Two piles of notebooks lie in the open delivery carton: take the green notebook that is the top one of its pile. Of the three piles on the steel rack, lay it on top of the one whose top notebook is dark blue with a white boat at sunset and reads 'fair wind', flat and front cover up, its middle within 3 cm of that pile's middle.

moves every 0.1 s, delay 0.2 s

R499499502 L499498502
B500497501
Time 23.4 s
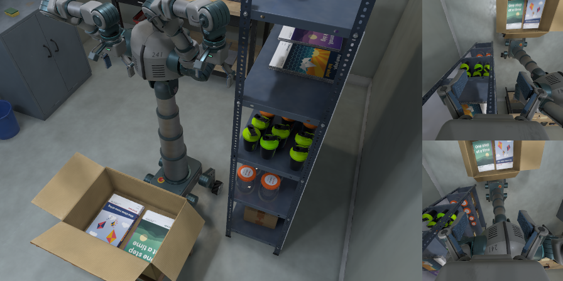C549 R417688499500600500413500549096e357650550 L503667458500600501413499549096e458637520

B500488502
B500476504
B500465506
B500455507
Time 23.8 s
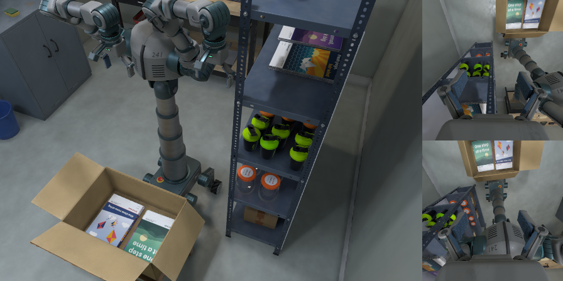C549 R416688500499600500413499549096e352650552 L502668459499600501412498548096e454637523

B500446509
R491498507 B501440510
B501437510
L500499501 B500436511
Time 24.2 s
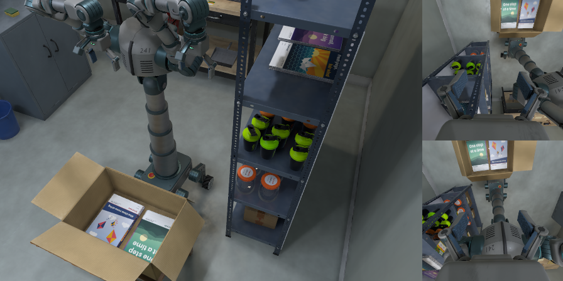C549 R395688512500600500411500546096e330650562 L482667473499600501411499546096e433638535

B500437511
B501440510
B501444510
B500451509
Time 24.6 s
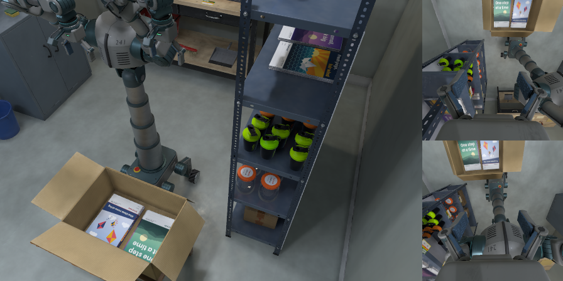C549 R371687524500600500410501543096e309650570 L459666489500600501410500543096e412637546

B500459507
B500469505
B500480503
hold
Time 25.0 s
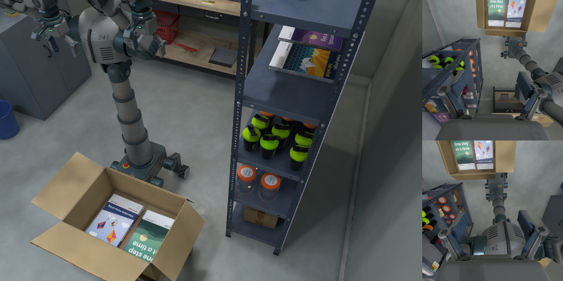C549 R356688531501600499409501541096e295650575 L444666498500600501409500541096e398637554

hold
hold
B500499500
L500499502
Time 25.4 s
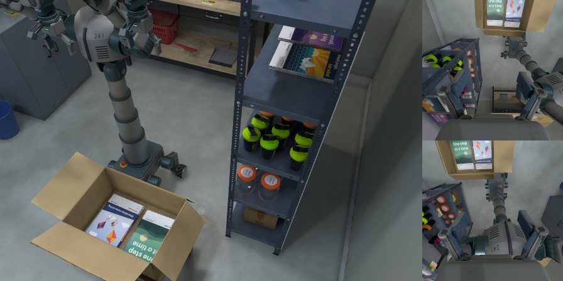C549 R357688531500600500409500541096e294650575 L445667498500600501409499541096e397637554

L495498504500499499500
L495499503500498498500
L499502500500497498500
L504504497500497497500e497506486
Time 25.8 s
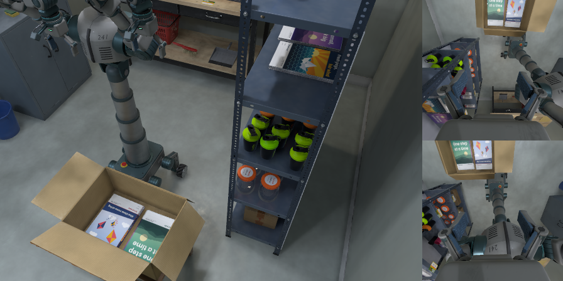C549 R357688531500600500409500541096e292650576 L446668497500600501408500539096e395638554

L509506495501496497500e497508482
L512508494501495497500e498508482
L514510494501494496500e497509482
L515510494501494495500e496511480
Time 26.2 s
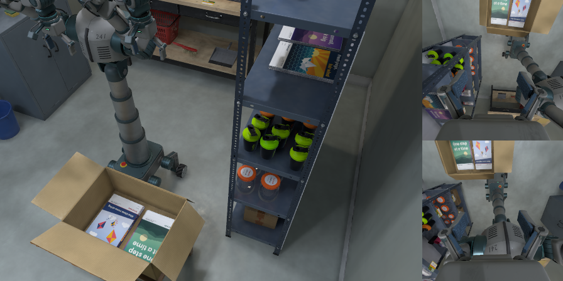C549 R355688531500600500409500541096e292650576 L449671495504600502406503534096e394640549

L515510494501493494500e496513478
L515511495501492493500e495515477
L516511495501492492500e495517475
L518510495501492491500e495520474
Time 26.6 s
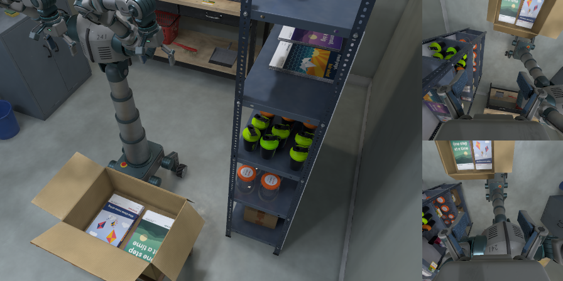C549 R357688531500600500409500541096e292650576 L456677491512599505403511523096e392645540

L520510496501492489500e495523473
L521510496502491488500e495525472
L522509497502491487500e495528471
L522507497501491486500e495531472
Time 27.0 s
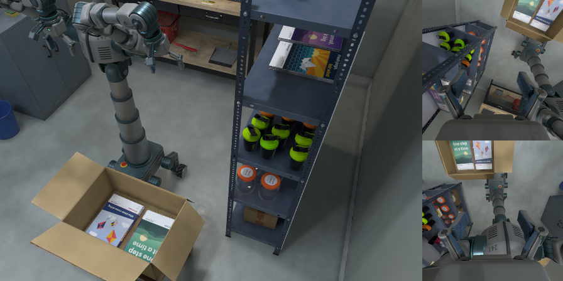C549 R356688531500600500409500541096e292650576 L465682489526596510404525511096e390654529

L522505498501492484500e495534473
L522502499502492482500e495538473
L520499499502493481500e496541473
L519496498502494479500e497544475
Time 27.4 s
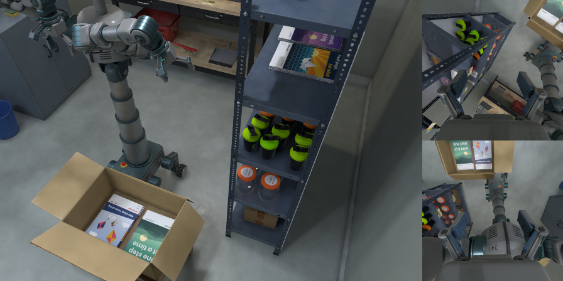C549 R356688531500600500409500541096e292650576 L475685487546587517412547500096e388668517

L517493497502495477500e498547477
L513491496502496476500e500549479
L509487494502497475500e500554482
L504484492503498474500e502556485
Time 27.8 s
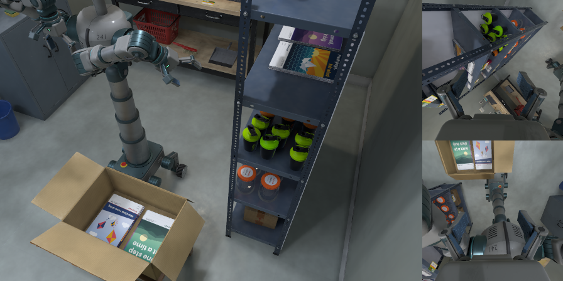C549 R356688531500600500409500541096e292650576 L483683485570567523432573495096e387688507

L498482489504500473500e503557489
Re500502498 L492481485505503471500e506560492
L487480483507504470500e510564495
L483479484511504470500e517562497
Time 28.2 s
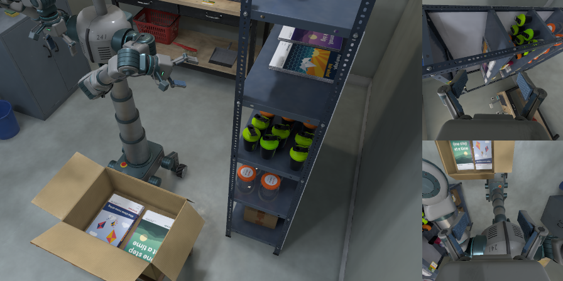C549 R356688531500600500409500541096e292650576 L483676479591532526466594500096e389712502

L480476486519503469500e525563500
L478470491531497466500e538563501
L476464497542487465500e553559502
L471461501547475466500e564550504
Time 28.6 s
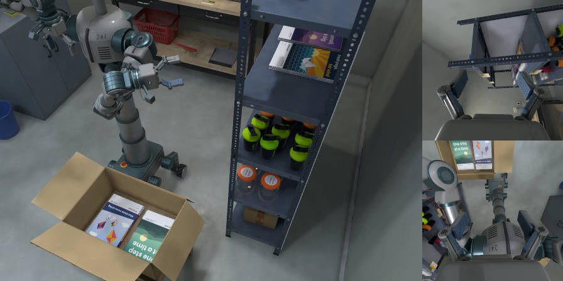C549 R356688531500600500409500541096e292650576 L475666472595480524512595530096e399739502

L466464502546465468500e568538507
L459471500542459470500e568528510
L451480495537454470500e568520513
L443490489532450469500e569514516
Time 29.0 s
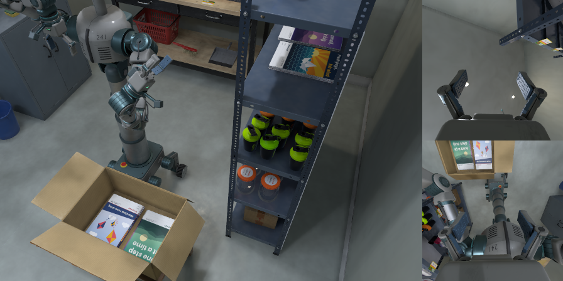C549 R356688531500600500409500541096e292650576 L460651471559424525517543589096e426756505

L439503483526448467500e568507519
L436518478521446465500e566501522
L437533474514446463500e564494524
L441548472508447460500e561487525
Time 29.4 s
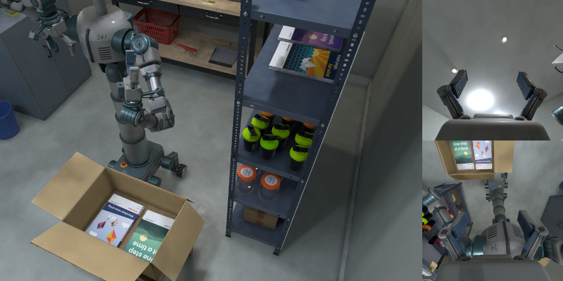C549 R356688531500600500409500541096e291650576 L434653463500400510455508589096e453761513

L447562472503449457500e558481526
L453577472498453453500e554474525
L460594471495458449500e549468523
L469612470497465446500e541464518
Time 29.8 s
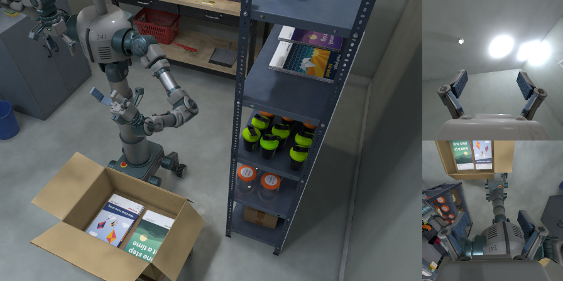C549 R356688531500600500409500541096e291650576 L410681449444420480420546539096e477754524

L479618471506476453500e527469511
L486607474518486468500e512479502
L486589479527492483500e499490493
L483575483533495494500e491498488
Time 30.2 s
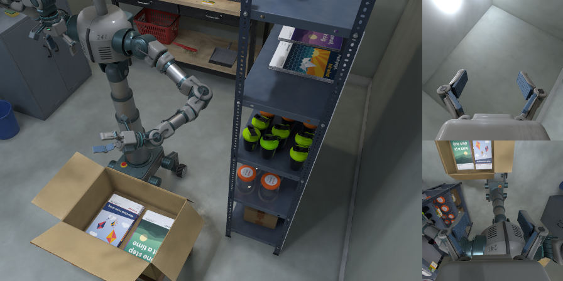C549 R356688531500600500409500541096e291650577 L399731436419470450454586522096e489744529

L479569488536495499500e487500485
L477565494536495501500
L477562499535495500500
L480559503533494498500
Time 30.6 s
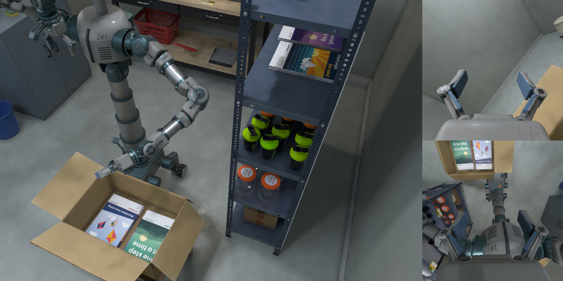C549 R356688531500600500409500541096e291650577 L391764430422503438455566560096e484745524

L483558508531493497500
L487556512529493496500
L492554514528493494500
L497549515526492492500
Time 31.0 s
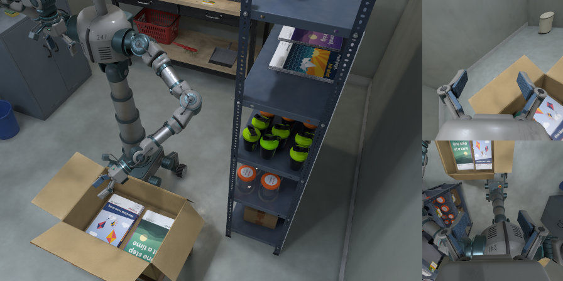C549 R356688531500600500409500541096e291650577 L383791432428535440450533580096e477745518

L502547515524490490500e484492485
L507544515523489489500e483492485
L515540512521488488500e483490485
L522538511521486485500e482488485
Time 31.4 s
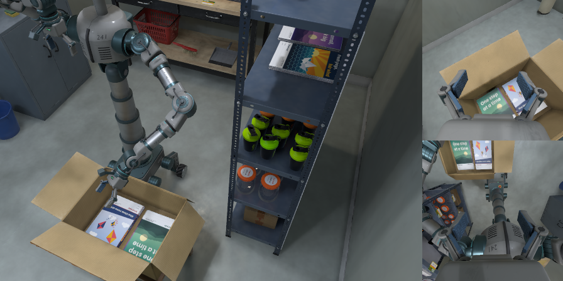C549 R356688531500600500409500541096e291650576 L384813438443565450441510580096e471742512

L528533509520484483500e480490485
L530526507518484483500e480493487
L531518506515485484500e483492489
L529511506513487485500e484493490
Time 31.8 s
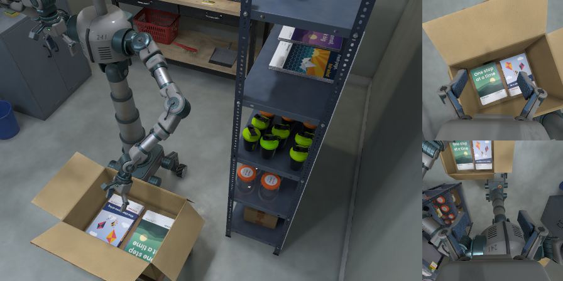C549 R356688531500600500409500541096e291650576 L396829441471588463425503566096e464738506

L527506506511487486500e484495491
L524501505510488487500e484496492
L521499505509490488500e485496493
L518497505508491490500e487497494
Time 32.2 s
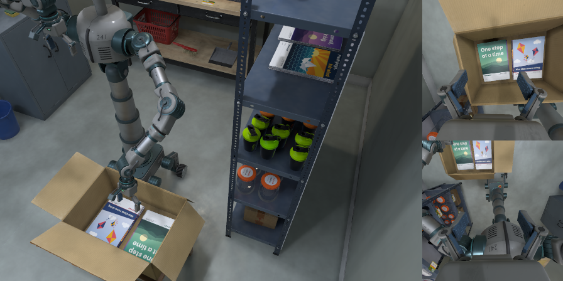C549 R356688531500600500409500541096e291650576 L408833443496597476415509552096e458734503

L516495505506492491500e489498495
L513495505505493492500e490498496
L511495505505494493500e491499497
L508494504504495495500e492499497
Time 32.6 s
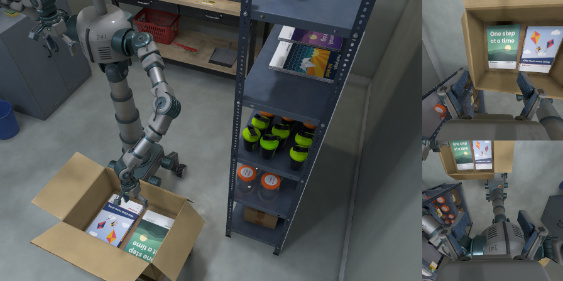C549 R356688531500600500409500541096e291650576 L416832444512598486411517542096e455732501

L506495503503497496500
L504496502502498497500
L502497502501498498500
L500497502
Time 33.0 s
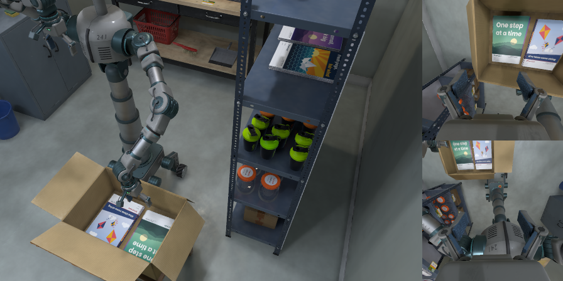C549 R356688531500600500409500541096e291650576 L419831445518598492410520538096e453732500

hold
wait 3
L500497502
L500496503
hold
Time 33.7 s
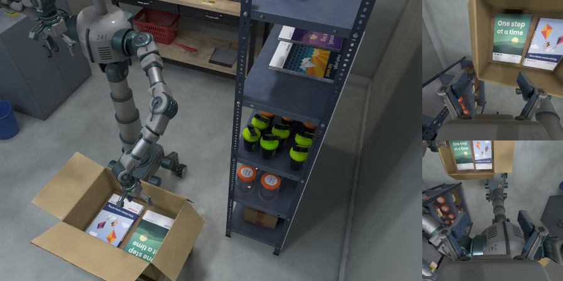C549 R356688531500600500409500541096e291650576 L419830445519598492410521537096e453731500

hold
hold
R499500502 L500499502
R499502502e500510493 L500502502e500509501
R499506502e498518488 L500505502e502516502
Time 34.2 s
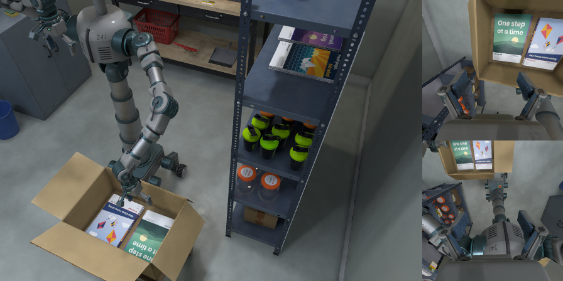C549 R356688531500600500409500541096e291650576 L419830446519598492410521537096e453731500

R499510502e499523487 L500509502e502521503
R500513501e500525489 L499513501e501524502
R499517502e500528490 L499517502e501527502
R499520502e499530490 L500519501e501529502
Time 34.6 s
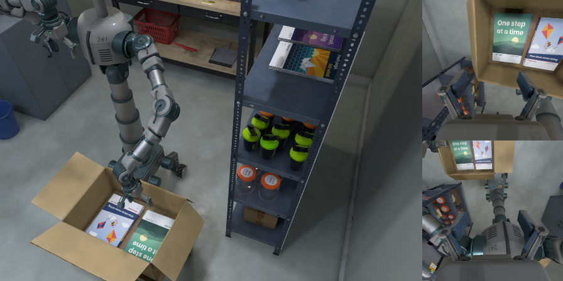C549 R356693531500600500409500541096e290659573 L419835446519598493410521537096e455739501

R499522502e499531489 L500522502e499531503
R499524502e499531489 L500523501e498531502
R500523502e500530491 L499522501e498529502
R499520502e501528493 L499519502e499527501
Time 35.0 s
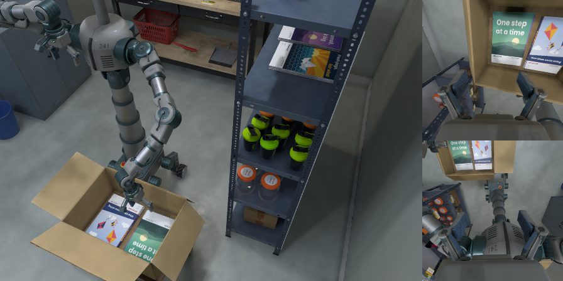C549 R356703531500600500409500541096e289672569 L419845446519598492410521537096e455752502

R499519502e501527493 L500519502e500527501
R499520502e501527493 L500520502e499527501
R500519502e501526494 L500519502e499525501
R500519502e501525494 L499518501e499525501
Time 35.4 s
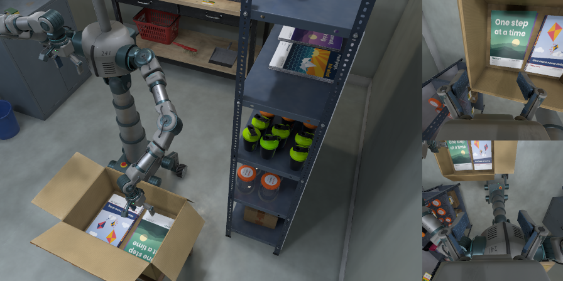C549 R356713531500600500409500541096e288684567 L419855446519598492410521537096e456763503

R499519502e501525494 L499517501e499525500
R499520502e501526494 L500519502e499526500
R499519502e501526494 L500519502e499526500
R499518501e502525494 L500518502e499525500
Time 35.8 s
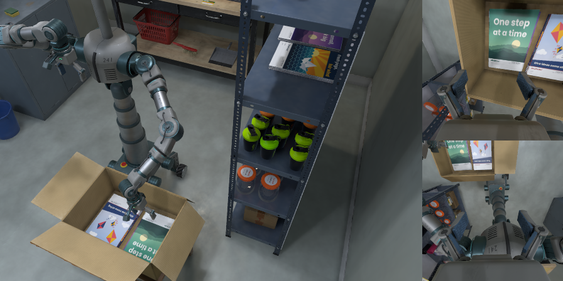C549 R356723531500600500409500541096e288694565 L419865446519598492410521537096e457774504

R500520501e501526493 L500519501e498525500
R500518502e501525493 L500518502e498524500
R499517502e501523494 L499517502e498523499
R499517502e501523495 L500517502e499523499
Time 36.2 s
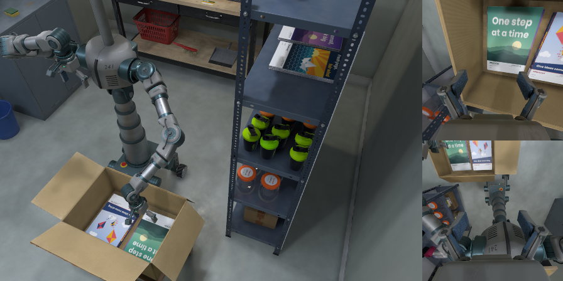C549 R356730531500600500409500541096e288705562 L419873446519598492410521537096e457784504

R499518502e501524494 L500517502e499524499
R499518501e501524493 L500517501500500500500e499524499
R499518501e501524493 L500518501e498524499
R499518501e501524493 L500518501e499524499
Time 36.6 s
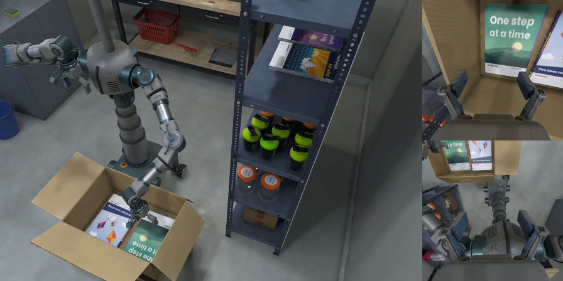C549 R356739531500600500409500541096e288715560 L419882446519598492410521537096e458794504

R499517502e501524493 L500517501e499523499
R499517502e501523493 L500516502e499523499
R500517502e501522493 L499516502e499522499
R500517502e501522493 L499516502e499522498
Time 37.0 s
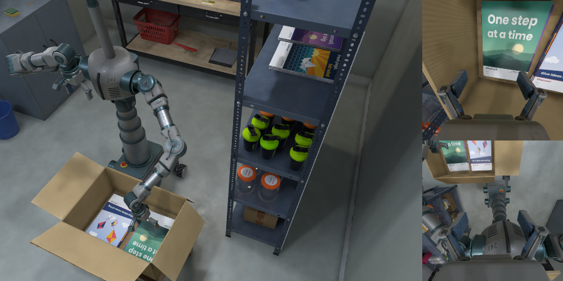C549 R356747531500600500409500541096e287725558 L419890446519598493410521537096e459803504

R499518502e501524493 L500517501e499524498
R499518501e501525492 L500518501e499525499
R499518501e501524492 L500518502e499525499
R500517502e501523492 L500516501e499523498
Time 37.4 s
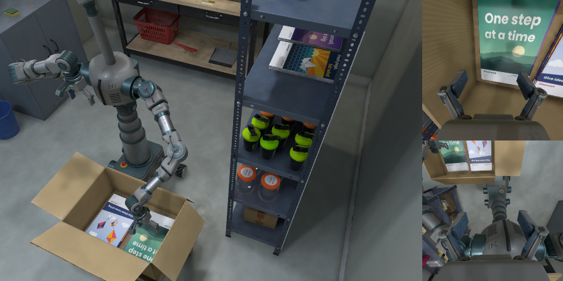C549 R356757531500600500409500541096e287734555 L419900446519598493410521537096e460813504

R500516502e501523492 L500515501e499523498
R499516501e501523492 L499515501500500500500e499523498
R499517502e500524491 L500517501e499524498
R499517502e501524491 L500517501e500524498
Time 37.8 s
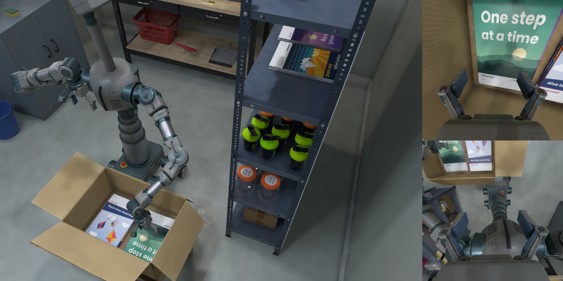C549 R356763531500600500409500541096e287744552 L419906446519598493410521537096e461822504

R500517502e501524491 L499516501e500525499
R500515503e501522492 L499514500e500525499
R500513503e501519494 L500511501e502523499
R500509502e501514496 L500507501e502520499
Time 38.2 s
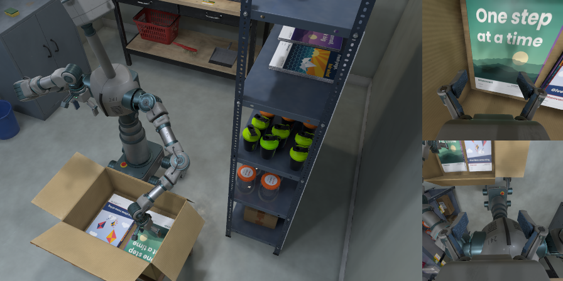C549 R356771531500600500409500541096e287753549 L419914446519598493410520537096e462833504

R500505502e501509497 L499504500e499515500
R500501503 L499500500e497509501
hold
R499499503
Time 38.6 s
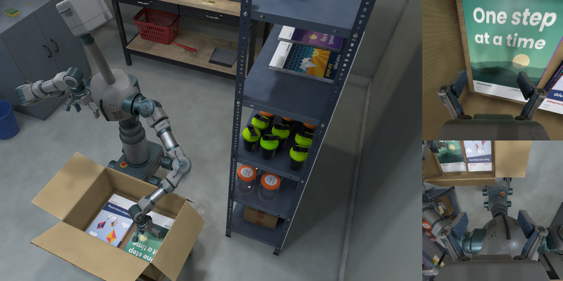C549 R356774531500600500409500541096e288757549 L419916446519598493410520537096e463839504

hold
hold
L500499501499500500500
Le498496497
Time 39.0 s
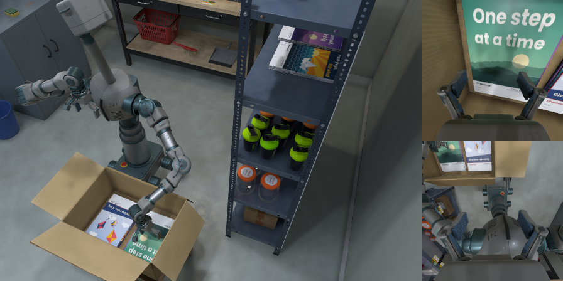C549 R356774531500600500409500541096e287757549 L419916446519598493410521537096e463839504

Le498490493
Le498486491
Le497486491
Le496486492
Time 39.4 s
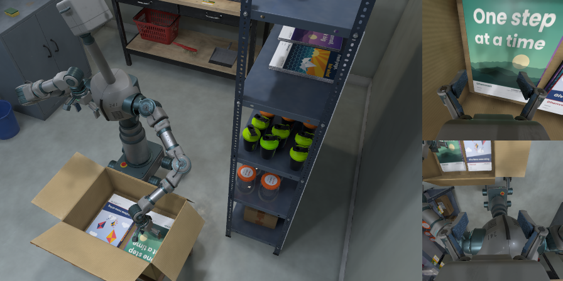C549 R356774531500600500409500541096e287757549 L419917446519598492410521537096e463835502

hold
Le497496496
hold
hold
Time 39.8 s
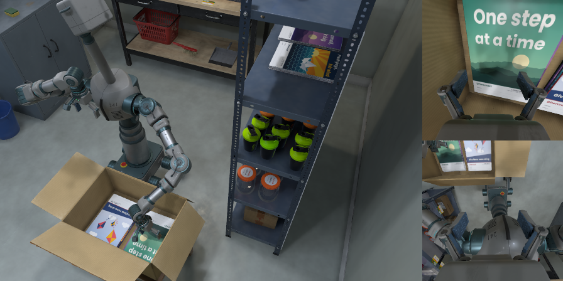C549 R356774532500600500409500541096e287757549 L419917446519598492410521537096e463830500

hold
L507501498498500495460
L515505495496500490460
L520508494494500486460
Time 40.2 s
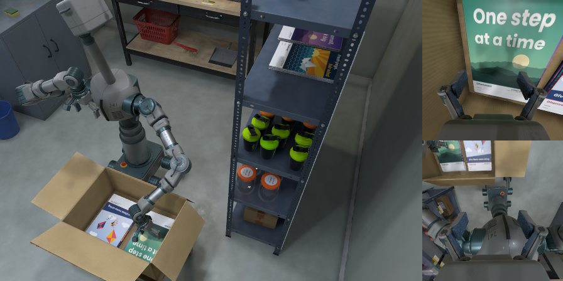C549 R356774532500600500409500541096e287757549 L420917445522597491410524537096e463830499

L523509492493500484460
L524510491493500483460
L523511492493500483460
L519514494494500486465
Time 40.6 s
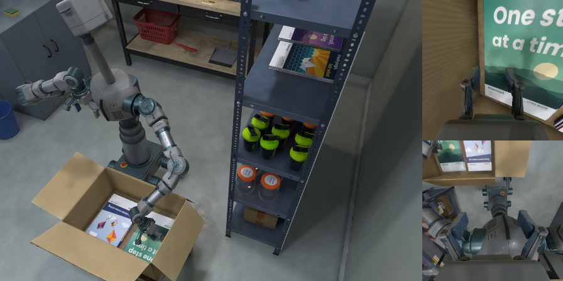C549 R356774531500600500409500541096e287757549 L430922441543589483418546534035e458833498

L514517495495500491500
L508515498497500495500
L502512500
L499508501
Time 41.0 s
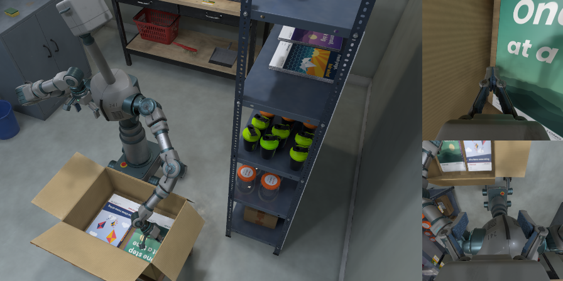C549 R356774531500600500409500541096e287757549 L437930439556580477426560530000e452839498

L500506502
hold
hold
hold
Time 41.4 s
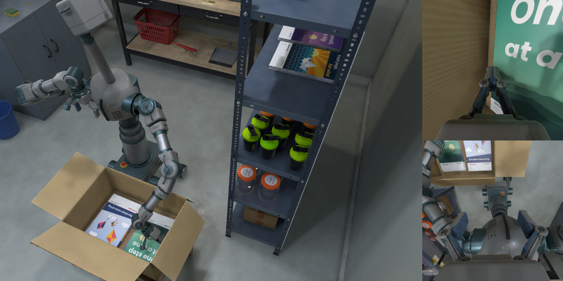C549 R356774532500600500409500541096e287757549 L437932439556579477426561530000e451840498

hold
R500499500 L502500501
L505496499
L511496497
L514496496e502496499
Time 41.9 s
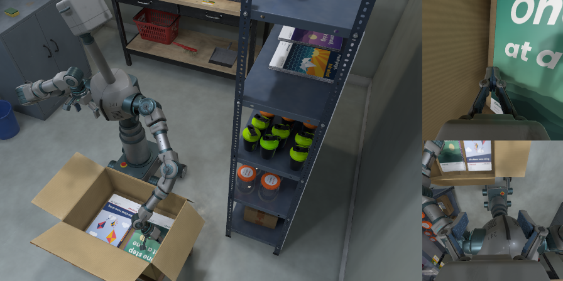C549 R356774531500600500409500541096e288757548 L437931439556580477426561530000e451840498

L510498497
L505499499
L501501501
L500501501
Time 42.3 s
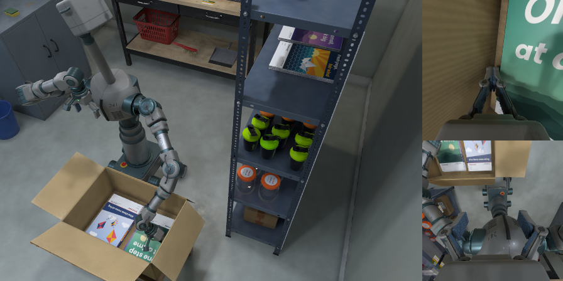C549 R356774531500600500409500541096e288757548 L442931437556580477426560530000e453839498

L498500501
L497498502
L495498503
L494499504
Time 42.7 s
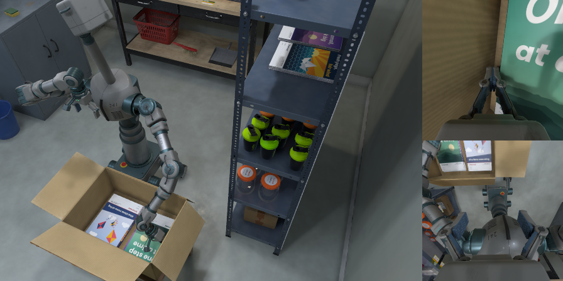C549 R356774531500600500409500541096e287757549 L442932437556580477426560530000e452839498

L492499504
L492499504
L492499504
L493499504
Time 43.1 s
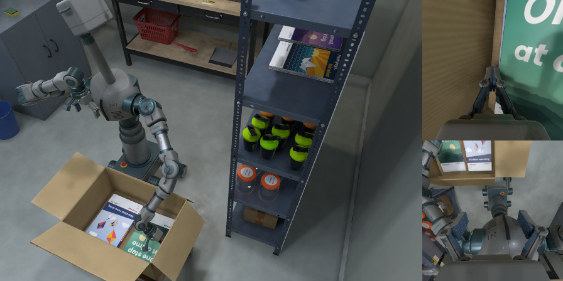C549 R356774531500600500409500541096e287757549 L439932438556580477426560530000e451840498

L495499503
L497497503
L492487505500500501500
L484477507500500502510
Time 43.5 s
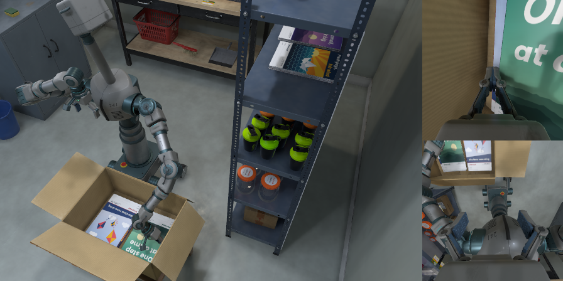C549 R356774531500600500409500541096e287757549 L437932439556580477426560530000e451840498

L470477513501500504507
L458483518502500505515e491496494
L452489520503500505500
L451493520503500505521
